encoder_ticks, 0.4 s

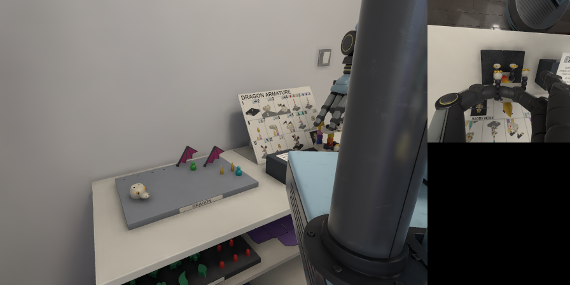R joints 32 39 37 103 -24 50 -111, 701 -34 164, -6 7 -100, -59 80 9, 2, tips 0 -16 158, 30 94 176, 0 10 160, -30 102 174. Torso joints 516. Camera -233 291 409, 93 17 -34, 17 -98 -4
2409,2492,2465,3223,1775,2614,785,2,0,-16,158,30,94,176,0,10,160,-30,102,174,516

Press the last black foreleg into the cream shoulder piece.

2407,2496,2463,3224,1772,2609,786,0,0,-9,154,30,95,177,0,-4,150,-30,108,170,516
